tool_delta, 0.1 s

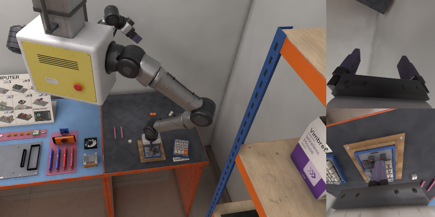R 14 1253 962, 0 100 0, -98 0 -18, 0. L -100 782 1352, 61 74 28, -43 1 90, 94. Base. Camera 1298, 5 70 71, 100 -7 0

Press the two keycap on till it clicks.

R489500488500500498525 L499500499 B500500500
